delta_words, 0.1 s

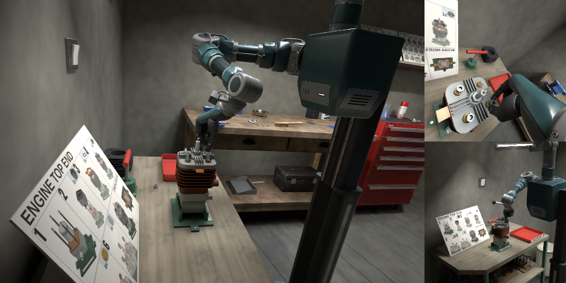R 6 245 713, 0 100 0, -76 0 66, 1, tips 15 34 124, 17 56 126, 6 44 66, -10 40 59, -21 40 53. Base. Camera 1265, 4 30 95, 99 -12 0

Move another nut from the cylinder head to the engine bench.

R up 1 ccw 11 close 1t502514495i502485494m500500498r500501499l500501498 B500500500
